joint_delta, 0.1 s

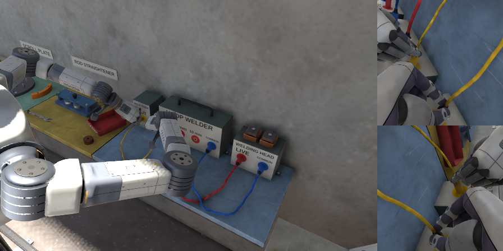R joints 71 18 -90 78 86 -33 -65, 611 81 65, 53 16 -83, -28 96 0, 0, tips 15 38 123, 17 55 126, 6 45 62, -10 43 56, -22 42 51. L joints 79 56 -103 108 49 -35 -15, 571 215 66, 49 28 -83, -28 95 15, 0, tips 14 -40 123, 16 -57 127, 7 -45 63, -10 -42 56, -22 -41 51. Torso joints 754. Base. Camera 61 -705 853, 53 58 -62, 74 -67 1

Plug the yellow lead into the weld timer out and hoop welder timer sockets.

R500499500498501499498500t501485501i499515500m500499509r500498505l501498507 L500497499496504501497501t501516501i500487499m500501509r500501505l501502507 B500500500
